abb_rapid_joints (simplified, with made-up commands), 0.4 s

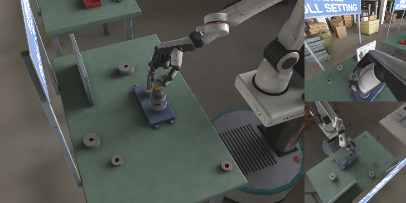R joints 1 -14 126 -30 21 78, 633 4 254, 50 41 -77, 63 -78 -1, 17, tips 23 39 177, 21 90 178, 9 64 89, -14 61 79, -31 59 72. Torso joints 437. Base. Camera 934 808 1111, -21 -62 -76, -94 34 -2
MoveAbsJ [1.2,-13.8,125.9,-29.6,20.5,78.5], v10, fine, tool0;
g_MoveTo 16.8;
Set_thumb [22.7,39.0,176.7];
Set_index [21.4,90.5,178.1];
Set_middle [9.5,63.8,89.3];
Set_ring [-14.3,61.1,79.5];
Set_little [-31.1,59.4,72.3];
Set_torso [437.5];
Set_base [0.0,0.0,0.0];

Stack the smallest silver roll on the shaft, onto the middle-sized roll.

MoveAbsJ [9.2,-13.1,124.1,8.5,20.4,33.2], v400, fine, tool0;
g_MoveTo 1.9;
Set_thumb [24.3,54.8,172.7];
Set_index [23.1,75.6,173.6];
Set_middle [9.4,63.9,89.3];
Set_ring [-14.6,61.5,79.2];
Set_little [-30.5,59.3,72.4];
Set_base [0.0,0.1,0.0];
